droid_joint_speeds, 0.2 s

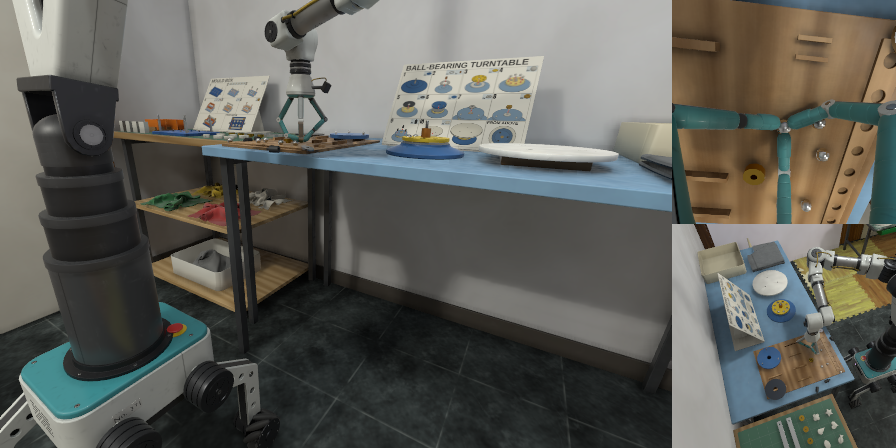R joints 103 37 -107 119 87 -76 -74, 535 -86 776, 0 0 -100, -91 41 0, 11, tips 0 -11 166, 10 6 167, -11 6 167. Torso joints 248. Base. Camera -245 -678 879, 81 49 -33, 52 -85 2

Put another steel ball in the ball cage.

[0.18, 0.18, 0.03, 0.06, 0.18, -0.07, -0.15, 1.00, 0.000, 0.000, 0.000, 0.000, 0.000, 0.000, 0.000, 0.000, 0.000, 0.000, 0.000, 0.000, 0.00]
